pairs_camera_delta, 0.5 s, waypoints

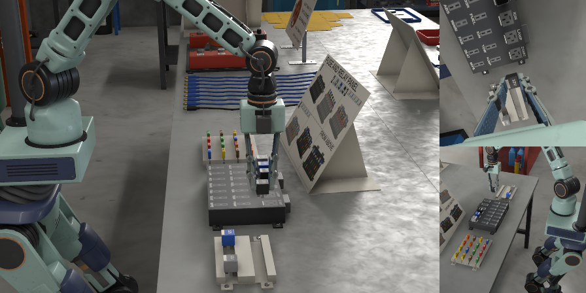R 96 75 1567, 2 94 35, 100 -3 1, 27. Base. Camera 1558, -3 -93 -36

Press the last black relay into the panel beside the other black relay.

position x=+10 y=-31 z=+106 rotation rx=+0.4 ry=-0.6 rz=+0.1 grip=-11
